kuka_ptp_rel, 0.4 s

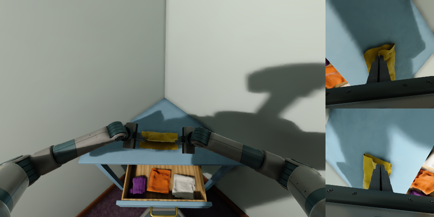R joints 31 35 -66 114 -152 69 -22, 524 -87 846, 37 28 -88, -93 5 -37, 2. L joints 33 39 -65 110 -143 62 -34, 546 118 843, 33 -33 -88, 92 -7 37, 2. Torso joints 873. Base. Head 0 49. Camera 133 0 1596, 66 0 -75, 0 -100 0

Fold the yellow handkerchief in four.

R: PTP_REL {A1 -0.35, A2 0.02, A3 -0.28, A4 -0.53, A5 -0.13, A6 -0.83, A7 -0.52}
R: GRIP(0.0)
L: PTP_REL {A1 -0.76, A2 -0.14, A3 -0.03, A4 -0.15, A5 -0.95, A6 -0.30, A7 0.61}
L: GRIP(5.4)
